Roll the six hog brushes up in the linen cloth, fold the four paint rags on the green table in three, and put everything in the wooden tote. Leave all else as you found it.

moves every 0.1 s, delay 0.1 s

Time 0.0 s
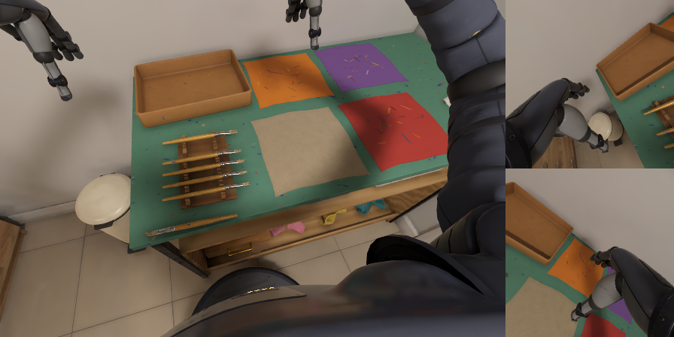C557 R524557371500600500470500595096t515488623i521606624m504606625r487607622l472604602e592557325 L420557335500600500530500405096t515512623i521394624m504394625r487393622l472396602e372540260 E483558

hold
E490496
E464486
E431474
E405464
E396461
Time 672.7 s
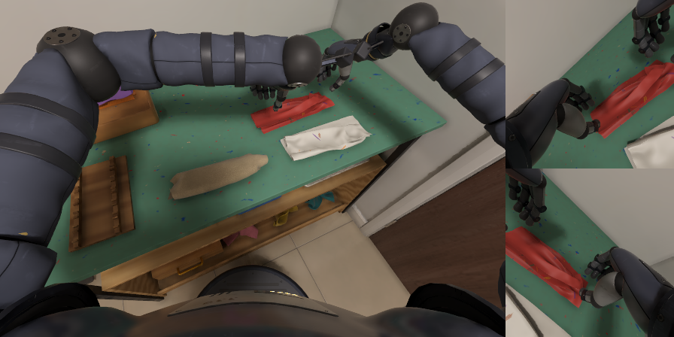C558 R550598380493599507443490581027t515526624i521568625m504568625r488569622l472571609e613568294 L512598361499599511529510405027t515474624i521432625m504432625r488432621l472429609e439548320 E500558

R504526493499497500500 L508526490
R503526495 L506526492
R501524496 L503524495
R501521497 L501520497499500499500
R501517499 L500517498
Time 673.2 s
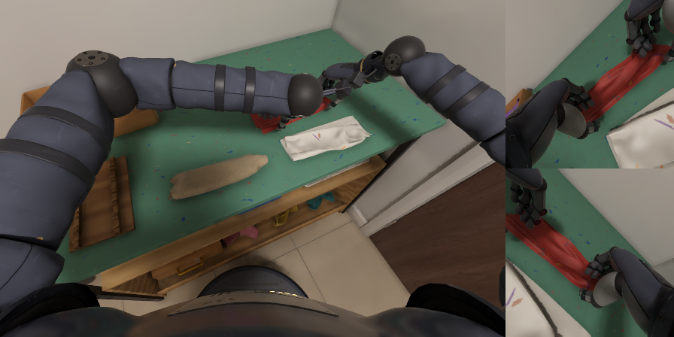C558 R551612377492600506440490579027t515526624i521568625m504568625r488569622l472571609e614572290 L515612357499600510528510404027t515474624i521432625m504432625r488432621l472429609e442555320 E500558

R500513499 L500513499
R500509499 L500509500
R500504500 L500505500
R500502500
hold
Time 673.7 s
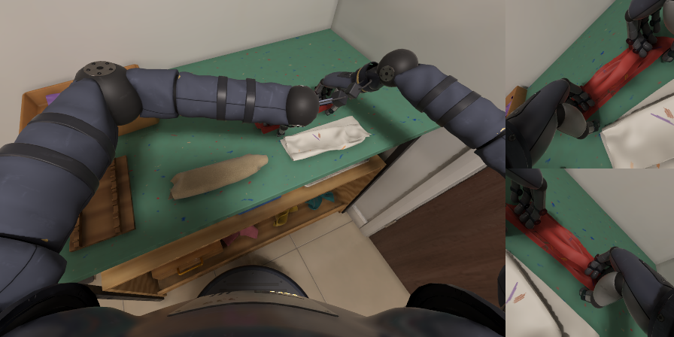C558 R551617377493600506440490579027t515526624i521568625m504568625r488569622l472571609e614574290 L515617357500600509528509404027t515474624i521432625m504432625r488432621l472429609e443559320 E500558

hold
R499502502t500503500i500497500m500496500r500495500l500496500 L498502502t500497500i500504500m500504500r500504500l500504500
R498502504t500504500i500496500m500495500r500494500l500495500 L497502504t500496500i500505500m500505500l500505500
R498502505i500496500m500495500l500495500 L497502506t500495500m500505500r500504500
R497502506t500505500i500496500m500497500l500497500 L497502506t500498500i500501500m501500500r500505500l500505500
R497502506t500505500 L497502506t501490497i500504499m500502499r500506500l500506500e498497500
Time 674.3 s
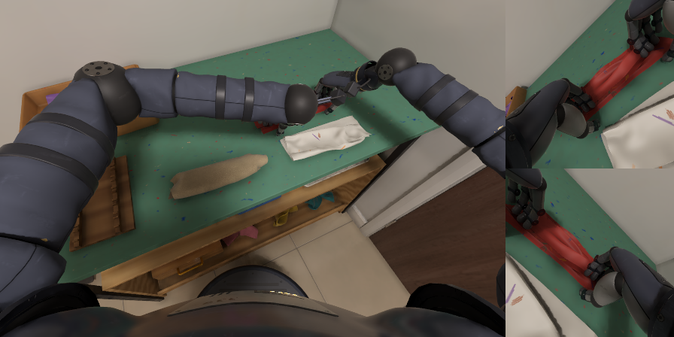C558 R551616378493600506440491580023t515526624i521565625m504564625r488564622l472567609e613575291 L515616357500600509528509404023t515474625i521436625m504436625r488435621l472433609e442559320 E500558

R498502505t501512497i500495499m500497499r500495500l500495500 L496502506t502479494i500509497m500504498e498497500
Rt502524492i499489497m500493498r500494500l500494500 Lt503471489i500514495m500507497e498499500
R499502501t502526490i499487495m501492497l500494500 Lt502479492m500506498
Rt501513495i500492497m501495498r500497500 Lt501491496i500506498r500501500l500501500
Rt500505499i500496499m500497499r500498500l501498500 Lt500498500i499503500m500500501r500502500l500502500
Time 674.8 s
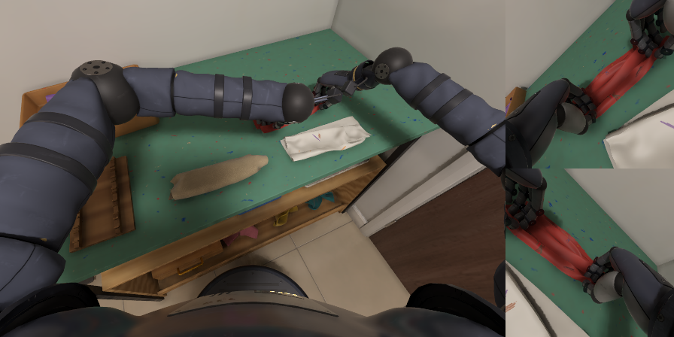C558 R550617379493600506440491580000t517542621i520557624m504558624r488557622l472559609e612575291 L513617359499600509528509404000t517456620i521443623m504442623r488441621l472440609e441558319 E500558

Rt499500501i500498500m500498500 L500500500t499500500i499503500
Rt499498501i500499500r500498500l500498500 Lt499502501i500502500r500503500l500502500
Rt499497501r500498500l500498500 Lt499503502i500501500m500500501l500502500
Rt499497501m500499500r500498500l500498500 Lt499505502i500500501
Rt499497501i500501500 Li500499501m500500501
Rt499499501 Lt500503501r500501500l500501500
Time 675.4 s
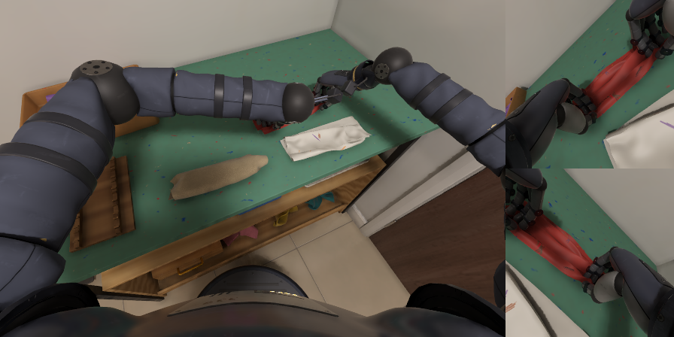C558 R550617380493600506440490580002t516539622i521556624m504557624r488554622l472556609e612575291 L513617359499600509528509404002t516460622i521444624m504442624r488445621l472443609e441558319 E500558

R499500501t501508497i500496499m500497499 L500499500t500503501i500498500m500498501r500499500l500499501
Rt502519492i499490497m500494498 L501497499t500506501i500495500m500495500r500494500l500494501
R499500502t503525488i499486495m500492497r500499500l500499500 L501496498501500501500t500509501i500493500m500493500r500492500l500491500
L501496497502500501500i500494500m500494500r500491500l500491500
Rt503523489i499486495m501494498r500498500 L502498496502500501500i500496501r500494500
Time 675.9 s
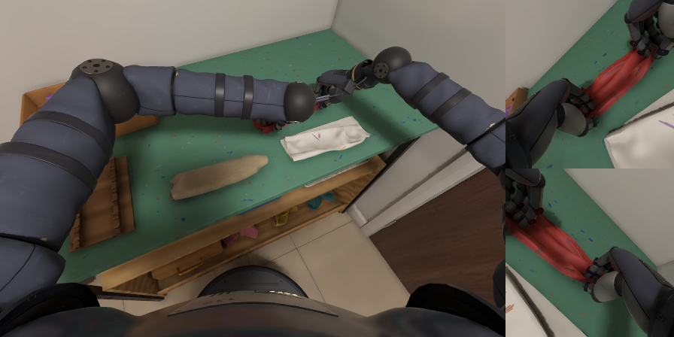C558 R550617380493600506440490580000t516542622i520555624m504554623r488553622l473555609e612575292 L514616359499600510528510404013t515467624i521439625m504438625r488441621l472438610e442558319 E500558

Rt503523488i499485494l500498500 L503499495503500501500r500496500
Rt503524488m501494498r500498500 L502501496
Rt504525488i500484494l500498500 L501502498501500501500
L500503499
Rm500493497r500499500l500499500 L500504500
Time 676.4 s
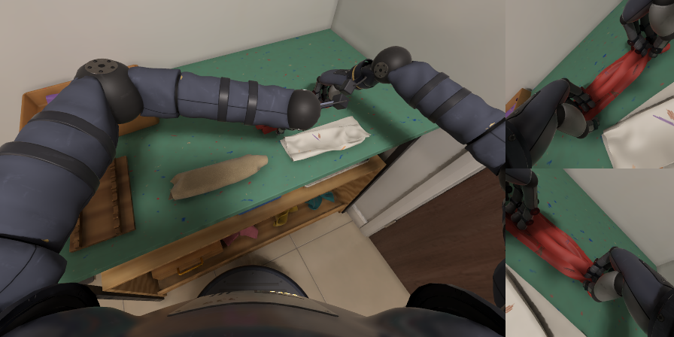C558 R550617380493600506440490580000t515542622i519555625m505552624r488551622l472553609e612575292 L515616357497599514528514405021t515471624i521435626m504435625r488434621l472433610e443558319 E500558

Rt504526487i500483493r500498500l500499500 L500504500
Rl500498500 L500502500
Rm500493497
Rm501493497 Lt500501501
Rt505527487 Lt500499501i500504500m500502501r500502500l501504500
Lt500498500i500503499m500501500r500507500l501506500
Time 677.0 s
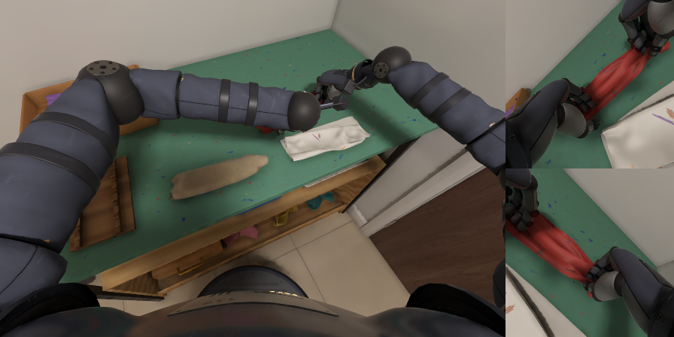C558 R549617380492600506440490579000t514542623i517555625m504551624r488549622l472550609e612575292 L515617357497599514528514405021t515471624i521435626m504435625r488434621l472433610e444558320 E500558

L500501501t501488497i500508498m500503499l500506500
Ri503482493r500499500 L499501502t502477492i500513496m500506497r500506500l500505500
Rm501492496 L498501503t503475490i500514495m500507497r500503500
L498500503t502484494i499509497m500505499r500502500
Rt503526487m500491496l500499500 L498499503t499514505i500494502m500496502r500498500l500498500
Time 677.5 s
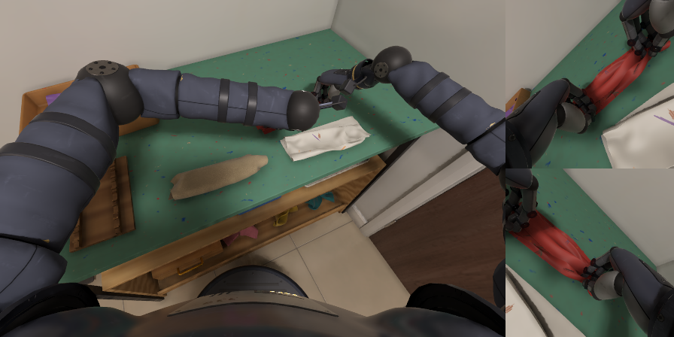C558 R550617380492600507440490580000t516544623i526553625m504552625r488548622l472550609e612575292 L514617357497599513528514405000t516454619i521446623m504441623r488442621l472440610e443558319 E500558

Rr500499500 L499499503501500500500t500510504i500498501m500496502r500502500l500501500
Lt500505502i500501500m500498501r500503500l500502500
Rt503526486 Lt499507502i500497501m500500501r500497500l500497500
Li500496501
hold
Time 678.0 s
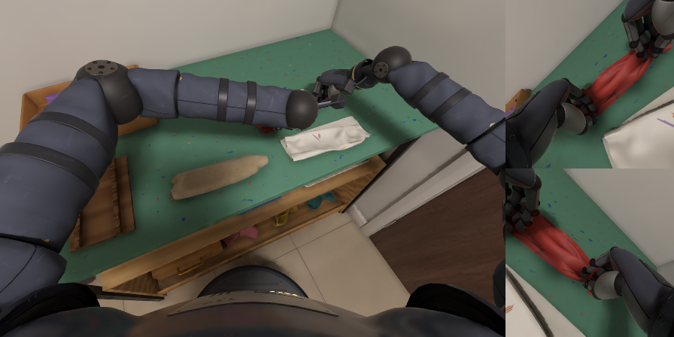C558 R550617380493600506440490580000t516544623i528552625m503551624r488547622l472549609e612575292 L514617358497599514528515405008t515463623i521442625m504439625r487442621l472440610e443558319 E500558

hold
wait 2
L500499499t501505500i500496500m500496500r500496500l500496500
L500497499t501506500l500495500
L501497498t500504500
L502498497
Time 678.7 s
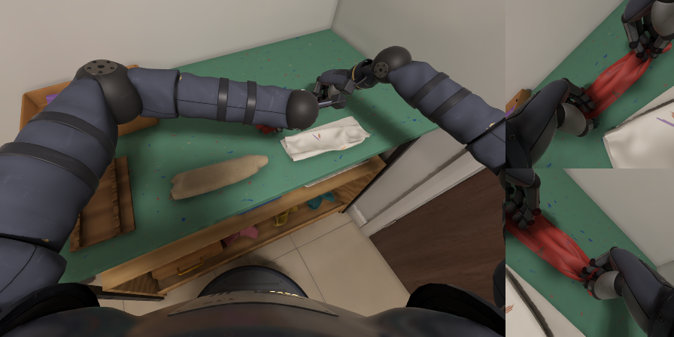C558 R550617380493600506440490579000t516544623i528552625m503551624r488547622l472549609e612575292 L514616358497599514528515405017t515469624i521437625m504437625r487437621l472435610e443558319 E500558

L502500497501500501500
L501502498
L501503498
L500504499
hold
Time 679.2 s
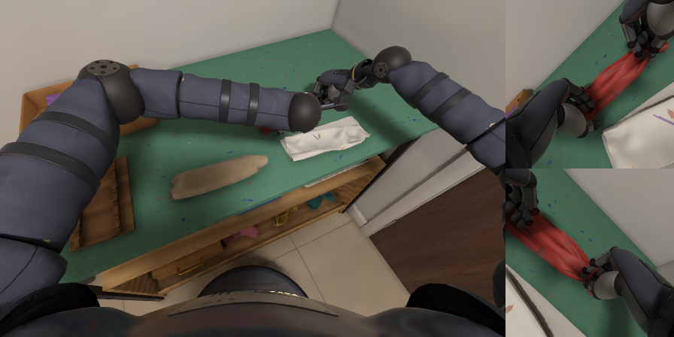C558 R549617380493600506440490579000t516544623i528552625m503551624r488547622l472549609e612575292 L515616357496599515528516405022t515472624i521435625m504435625r487434621l472432610e444558319 E500558

hold
L500502501504500502500t500497500i500501500m500501500r500506500l500507500e503498500
L499503502508500504500t501487497i500507499m500504499
L499504503509500505500t503475491i499512496m500507497
L498506504509500505500t504467486i499516494m500509496r500503500
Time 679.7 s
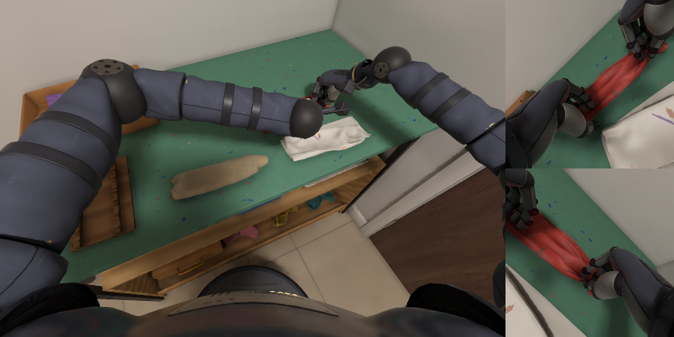C558 R550617380493600507440490580000t516544623i528552625m503551625r488547622l472549609e612575292 L515616357494598521527522406020t515471625i521437625m504436625r487439622l472437610e446558320 E500558

L499503502509500504500t502479491i499511496m500507498r500502500l500502500
R500501500 L499501501508500504500t501493497i500506498m500501500
L499501501505500503500t501497500i500507498m500500501r500502500
L500501501502500501500t500502502i500506499r500503500l500502500
Lt500505503i500504499m500500501
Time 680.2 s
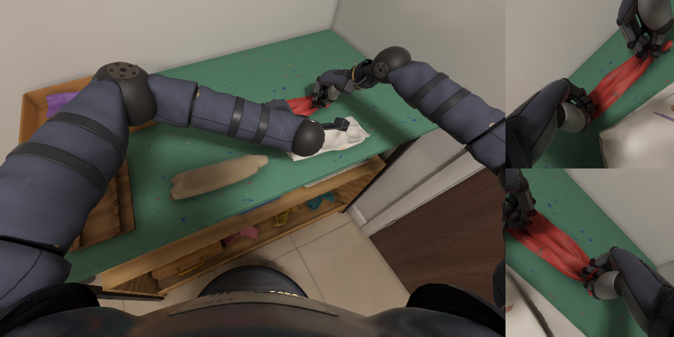C558 R549617380493600506440490580000t516544623i528552625m503551624r488547622l472549609e611575292 L514618359486593535525537410000t516451618i521442624m504443623r487442622l472440610e449559319 E500558

Lt499507504i500502500r500502500l500503500
Lt499508504r500502500
Lt499507503i500500501m500499501
Lm500500501l501502499
Lr500501500
Lt500505502r500501500
L500499499t500507502i500499500m500499500r500499500l499498501
